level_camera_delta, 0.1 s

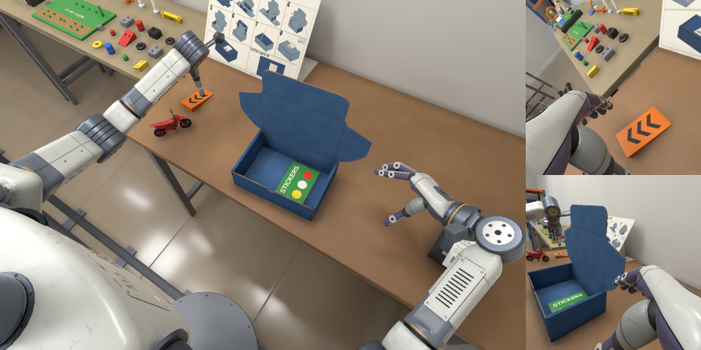R 248 637 307, -62 75 22, -6 -33 94, 96, tips 15 -12 123, 21 104 125, 4 106 125, -12 107 122, -28 104 102. L -267 701 757, 0 100 0, 68 0 -73, 96, tips 15 12 123, 21 -106 124, 4 -107 125, -13 -107 121, -28 -104 102. Base. Camera 1588, -4 86 50, 100 5 0

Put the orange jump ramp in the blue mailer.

R500500500t500500500i500501500m500500500r500499500l500500500 L489514520500485500500t500500500i500501500m500500500r500500500l500500500 B500500500
